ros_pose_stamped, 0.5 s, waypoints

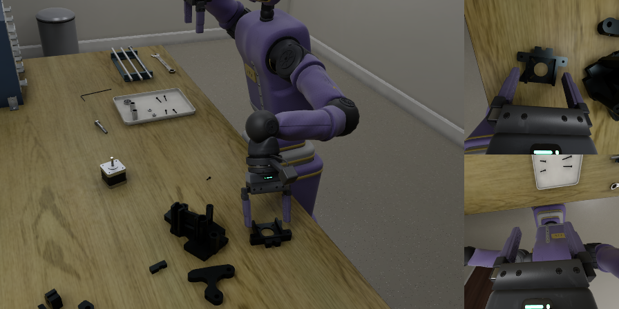R 326 32 255, 0 0 -100, 0 -100 0, 68. L 359 521 32, 10 49 -87, 98 -20 0, 68. Camera 730 1056 621, -38 -73 -57, -90 43 6
right_pose: {position: {x: 0.3262, y: 0.0319, z: 0.2549}, orientation: {x: -1.000, y: 0.000, z: 0.000, w: 0.000}}
right_gripper: {position: 0.0680}
left_pose: {position: {x: 0.3592, y: 0.5212, z: 0.0319}, orientation: {x: -0.748, y: -0.611, z: -0.199, w: 0.164}}
left_gripper: {position: 0.0678}

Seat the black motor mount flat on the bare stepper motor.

right_pose: {position: {x: 0.3260, y: 0.0317, z: 0.2550}, orientation: {x: -1.000, y: 0.000, z: 0.000, w: 0.001}}
left_pose: {position: {x: 0.3541, y: 0.5258, z: 0.0504}, orientation: {x: -0.847, y: -0.470, z: -0.217, w: 0.119}}
